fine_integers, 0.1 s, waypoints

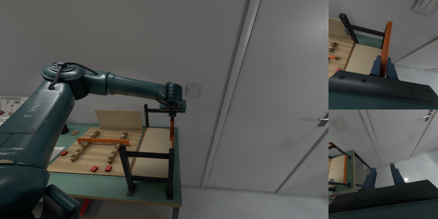R 407 -327 449, 75 14 -65, 21 -98 2, 40. L 595 193 299, 67 22 -71, 32 -95 0, 15. Base. Head 23 27. Camera 114 35 571, 82 35 -45, 39 -92 0
40651,-32683,44857,-27766,-3056,-12852,3978,59489,19302,29942,-27583,-4480,-11437,1505,0,0,0,4018,4696

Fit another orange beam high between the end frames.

40569,-32658,44989,-27758,-3062,-12859,3978,59420,19289,29547,-27599,-4485,-11418,0,25,-18,1,3853,4679
